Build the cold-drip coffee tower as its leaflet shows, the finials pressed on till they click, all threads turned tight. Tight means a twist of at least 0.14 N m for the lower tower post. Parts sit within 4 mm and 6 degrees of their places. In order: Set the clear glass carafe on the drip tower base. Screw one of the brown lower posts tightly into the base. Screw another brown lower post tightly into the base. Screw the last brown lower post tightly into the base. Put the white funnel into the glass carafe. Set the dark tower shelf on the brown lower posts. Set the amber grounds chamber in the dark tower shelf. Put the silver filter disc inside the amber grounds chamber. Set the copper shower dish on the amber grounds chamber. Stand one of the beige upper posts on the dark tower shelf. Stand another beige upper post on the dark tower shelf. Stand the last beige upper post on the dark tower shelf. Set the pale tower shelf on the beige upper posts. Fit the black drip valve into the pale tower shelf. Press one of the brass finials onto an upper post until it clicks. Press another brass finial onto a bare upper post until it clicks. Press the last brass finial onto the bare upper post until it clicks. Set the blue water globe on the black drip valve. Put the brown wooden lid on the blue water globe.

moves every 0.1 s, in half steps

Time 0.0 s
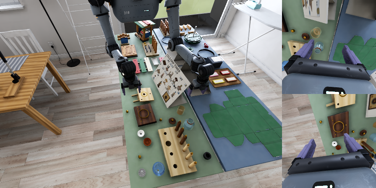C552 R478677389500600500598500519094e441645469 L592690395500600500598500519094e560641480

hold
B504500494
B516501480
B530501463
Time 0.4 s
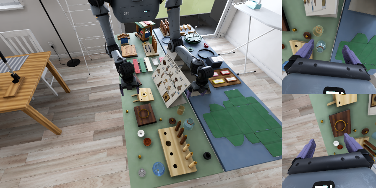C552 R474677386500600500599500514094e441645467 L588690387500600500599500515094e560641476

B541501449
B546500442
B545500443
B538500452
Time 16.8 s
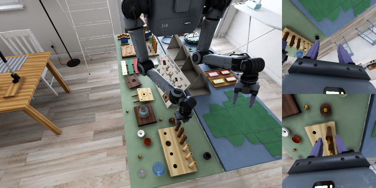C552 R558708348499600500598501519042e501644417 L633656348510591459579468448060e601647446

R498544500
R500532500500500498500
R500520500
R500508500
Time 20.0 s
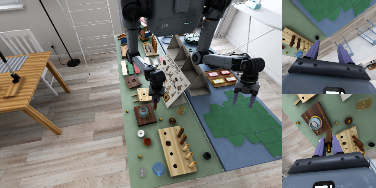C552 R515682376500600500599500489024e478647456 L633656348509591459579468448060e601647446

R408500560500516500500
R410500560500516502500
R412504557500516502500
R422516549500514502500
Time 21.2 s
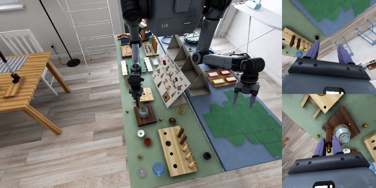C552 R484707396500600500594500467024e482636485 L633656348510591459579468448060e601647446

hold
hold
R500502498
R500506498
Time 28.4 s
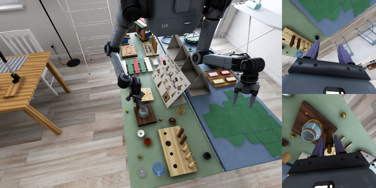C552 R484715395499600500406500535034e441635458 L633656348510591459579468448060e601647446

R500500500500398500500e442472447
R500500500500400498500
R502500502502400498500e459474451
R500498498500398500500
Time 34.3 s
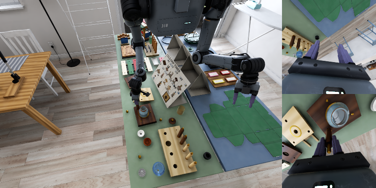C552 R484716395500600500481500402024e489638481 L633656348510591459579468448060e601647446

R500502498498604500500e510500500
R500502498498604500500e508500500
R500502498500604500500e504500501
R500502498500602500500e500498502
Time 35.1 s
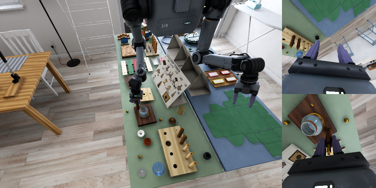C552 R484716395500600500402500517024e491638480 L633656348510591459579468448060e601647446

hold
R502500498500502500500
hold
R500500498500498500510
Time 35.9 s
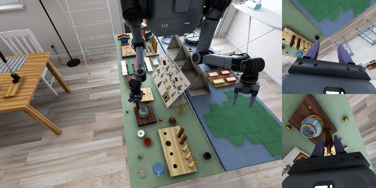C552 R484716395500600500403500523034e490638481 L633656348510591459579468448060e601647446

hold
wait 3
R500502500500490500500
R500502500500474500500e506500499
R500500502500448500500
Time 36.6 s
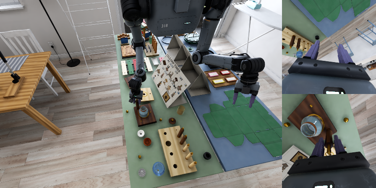C552 R484716395500600500401500513034e490638480 L633656348510591459579468448060e601647446

R502498500498420500500
R498500500498404500500
R500500500500402500500
R500500500500400500500
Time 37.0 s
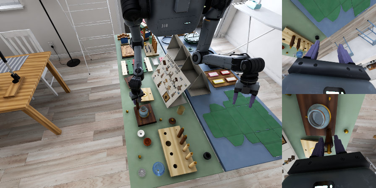C552 R484716395500600500415500448034e486637482 L633656348510591459579468448060e601647446

R500500500500400500500
R500500500500400500500
R500500500500400500500
R500500500500402498500
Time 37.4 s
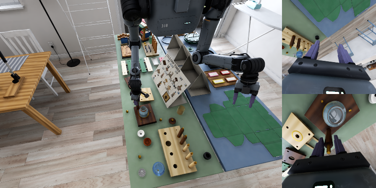C552 R484716395499600499477499403034e481637483 L633656348510591459579468448060e601647446

R500500500502402498500
R502500500502400500500
R500500498500400500500
R498500500500400500500
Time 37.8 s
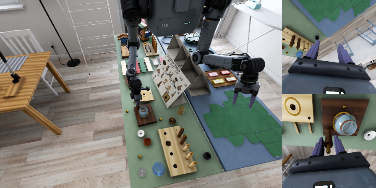C552 R484716395500600500552500414034e478638481 L633656348510591459579468448060e601647446

R500500500500400500500
R502500500500402500500e471508479
R500500500500402500500
R500500500502400500500e466506472
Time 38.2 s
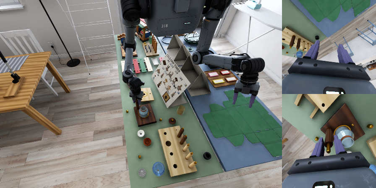C552 R484716395499600499597500475034e471639478 L633656348510591459579468448060e601647446

R502500500502400500500
R502500500500402498500
R498502500500402500500e430500457
R500502500500400500500e415492444
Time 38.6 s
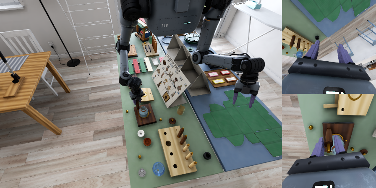C552 R484716395500600499586501550034e457639470 L633657349510591459579468448060e601647446

R500500500502400500500
R500500500502400500500
R500502500500402500500
R498500500500402500500
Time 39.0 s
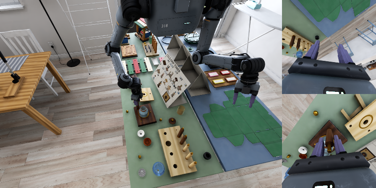C552 R484716395500600499526501597034e440635457 L633656348510591459579468448060e601647446

R500500500500402500500
R500500500500418500500
R500500500502444500500
R500500500502468498500
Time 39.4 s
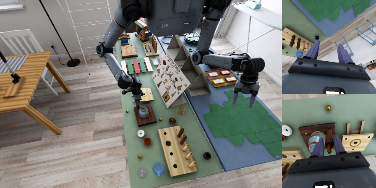C552 R484716395499600500469500595034e430630447 L633656348510591459579468448060e601647446

R500500500
hold
hold
R502500500500500500466
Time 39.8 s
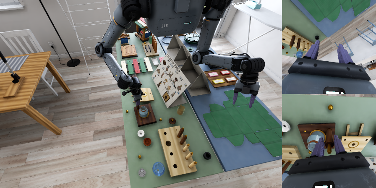C552 R484716395500600500461500592034e429629446 L633656348510591459579468448060e601647446

hold
R500500500
hold
hold
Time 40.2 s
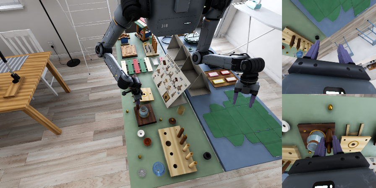C552 R484716396500600500460500592024e429629446 L633656349510591459579468448060e601647446

hold
hold
hold
hold
R500500498498512500500
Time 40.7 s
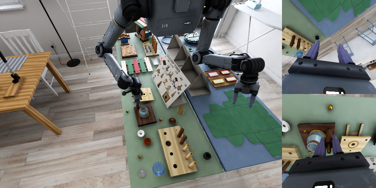C552 R484716395500600500460500592024e429629446 L633656349510591459579468448060e601647446

R500500498498528500500
R502500498500552500500e527516531
R502500498500578500500
R502500498500596500500
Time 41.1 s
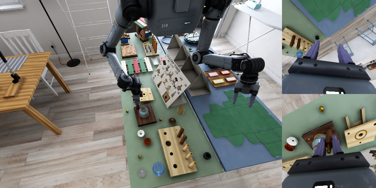C552 R484716395500600500508500600024e435632453 L633656349509591459579468448060e601647446

R500500498500600500500e560528553
R500500498500602500500
R502500498500602500500
R502500498500602500500
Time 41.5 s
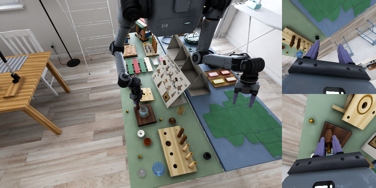C552 R484716395500600500576500565024e449638464 L633656349509591459579468448060e601647446

R502500498500602500500
R502500498500600500500
R502500498500600500500
R502500498500600500500
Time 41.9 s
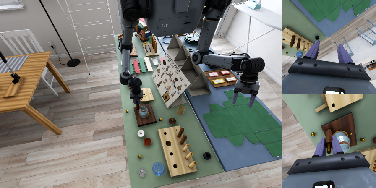C552 R484716395500600499600500493024e465640474 L633656349510591459579468448060e601647446

R502500498500602498500
R502500498500602498500
R502500498500600498500
R502500498500600498500
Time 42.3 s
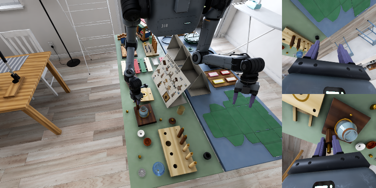C552 R484716395499600500566500425024e475638480 L633656349510591459579468448060e601647446

R502500498500600498500
R502500498500600498500
R502500498500600498500
R502500498500600498500
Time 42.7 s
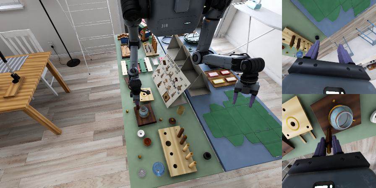C552 R484716395500600500494500400024e481637483 L633656349510591459579468448060e601647446

R502500498500600498500
R502500498500600498500
R502500498500600500500e518500498
R502500498500598500500
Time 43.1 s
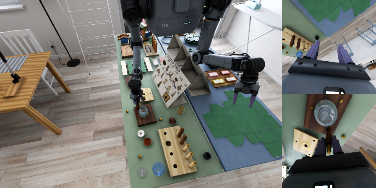C552 R484716395500600500425500434024e485637483 L633656349510591459579468448060e601647446

R500500498500600500500
R500500498498598498500e525504493
R500500498498596498500
R502500498498582500500e517502494
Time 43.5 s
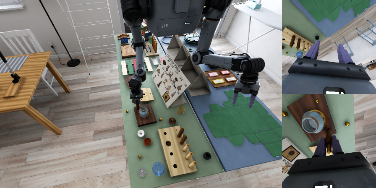C552 R484716395500600500400500503024e490638481 L633656348510591459579468448060e601647446

R502500498500556500500e505498497
R502500498500532500500
hold
hold
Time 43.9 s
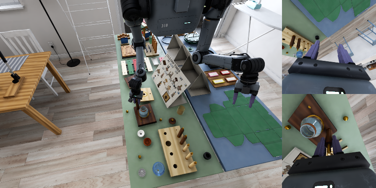C552 R484716395500600500403500523024e490638480 L633656349510591459579468448060e601647446

R500500498500498500510
hold
hold
hold
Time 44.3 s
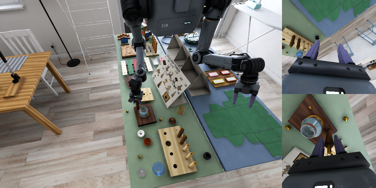C552 R484716395500600500403500523034e490638480 L633656348510591459579468448060e601647446

hold
hold
hold
R500500500500490500500
R500500500500474500500
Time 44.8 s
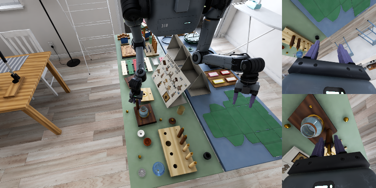C552 R484716395500600500401500517034e490638480 L633656348510591459579468448060e601647446

R500500500500448500500
R500500500500420500500
R500500500500406498500
R500500500500402498500
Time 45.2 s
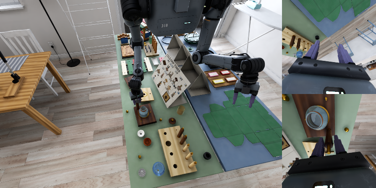C552 R484716395500600500410500456034e487638482 L633656348510591459579468448060e601647446

R500500502500400500500
R498500500500400500500
R500500500500402498500
R502500500500402498500
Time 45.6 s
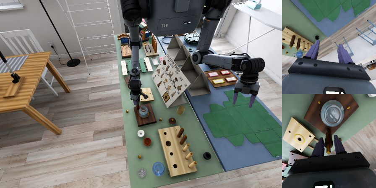C552 R484716395500600500466500406034e483637483 L633656348510591459579468448060e601647446

R502500500500400500500
R500500500500400500500
R500500500500402498500
R500500500500402498500
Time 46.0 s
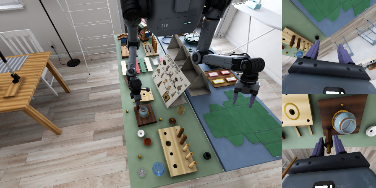C552 R484716395500600500542500409034e479638482 L633656348510591459579468448060e601647446

R500500498500402500500e472508483
R500500498500402500500
R500500500500400500500
R500500502500400500500
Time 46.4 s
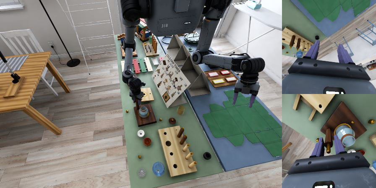C552 R484716395500600499594500465034e471639478 L633656348510591459579468448060e601647446

R500500500500400500500e455506469
R500500500502402500500
R500500500502402500500e438500458
R502502500500402500500e411488445
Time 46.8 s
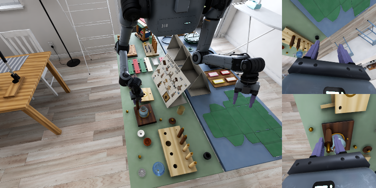C552 R485716395500600499591500540034e459639470 L634656348510591459579468448060e601647446

R498502498500402500500
R500500500502402500500
R502500502502400500500
R500500500500400500500
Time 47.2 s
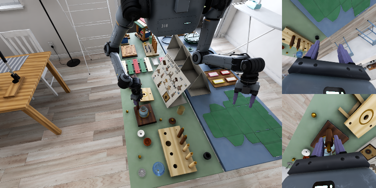C552 R484716395500600500537500593034e440635457 L633656348510591459579468448060e601647446

R498500500500402500500
R500500500500404500500
R500500500500420498500
R500500500502444498500
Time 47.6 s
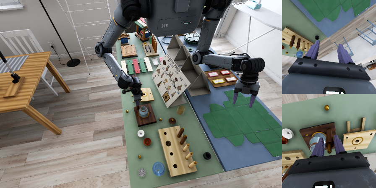C552 R484716395500600500472500596034e429629446 L633656348510591459579468448060e601647446

R500500500500468500500
R500500500500488500500
R500500502
hold
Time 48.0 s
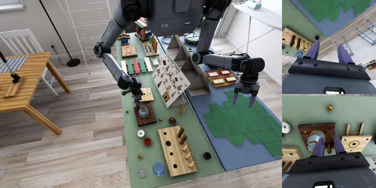C552 R484716395500600500463500593034e428628444 L633656348510591459579468448060e601647446

R500500500500500500466
R500500500
hold
hold
hold
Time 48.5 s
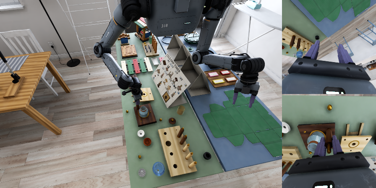C552 R484716395500600500463500593024e428628444 L633656349510591459579468448060e601647446

hold
hold
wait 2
R502500498500512500500
R502500498500530500500
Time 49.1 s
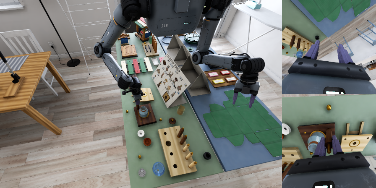C552 R484716395500600500469500595024e428628444 L633656349510591459579468448060e601647446

R502500498500558500500e523516534
R502500498500586500500
R502500498500600500500
R502500498500604500500e557530558
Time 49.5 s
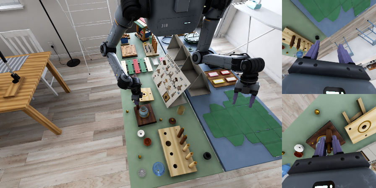C552 R484716395500600500533500594024e435632453 L633656349509591459579468448060e601647446

R502500498500606500500
R502500498500608500500
R502500498500608500500
R502500498500608500500
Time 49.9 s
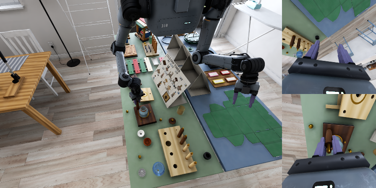C552 R484716396500600500591500540024e451638465 L633656349509591459579468448060e601647446

R502500498500606500500
R502500498500606500500
R502500498500608500500
R502500498500608498500
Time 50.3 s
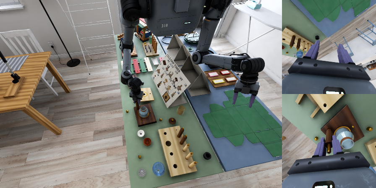C552 R484716395500600500592500461024e467639475 L633656349510591459579468448060e601647446

R502500498500606498500
R502500498500606500500
R500500498500606498500
R500500498500606498500
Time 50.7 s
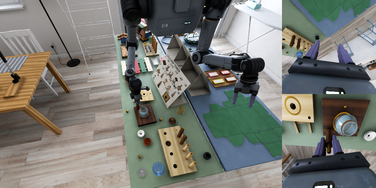C552 R484716395500600500535500406024e476638481 L633656349510591459579468448060e601647446

R500502498500606500500
R500502498500606498500
R500502498500606498500
R500502498500604500500
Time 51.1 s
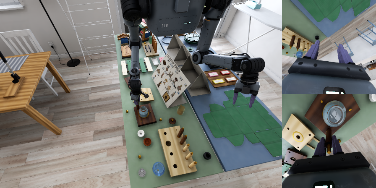C552 R484716395500600500456500410024e483637483 L633656349510591459579468448060e601647446

R500502498500604500500
R500502498500606500500e520502498
R500502498498606500500
R500502498498604500500
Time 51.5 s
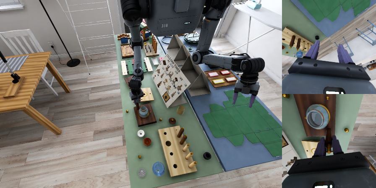C552 R484716395500600500408500461024e486638482 L633656349510591459579468448060e601647446

R500502498498586498500
R500502498498562500500
R502500498500536500500
hold
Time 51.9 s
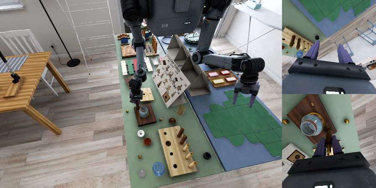C552 R484716395500600500401500511024e490638480 L633656349510591459579468448060e601647446

hold
hold
R500500498500500500510
hold
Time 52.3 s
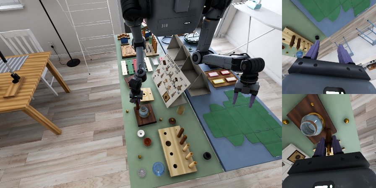C552 R484716395500600500401500511024e491638480 L633656349510591459579468448060e601647446

hold
hold
hold
hold
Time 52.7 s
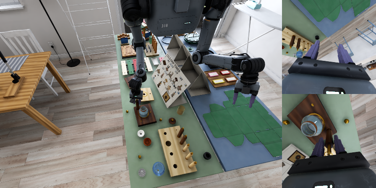C552 R484716395500600500401500511034e491638480 L633656348510591459579468448060e601647446

R500502502
hold
hold
R500500500500488500500
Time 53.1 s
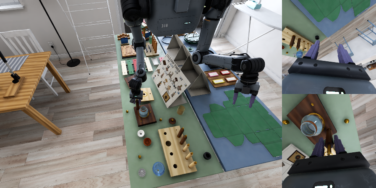C552 R484716395500600500400500510034e491638480 L633656348510591459579468448060e601647446

R500500500500468500500
R500500500500442500500
R500500500500414500500
R500498500500398498500
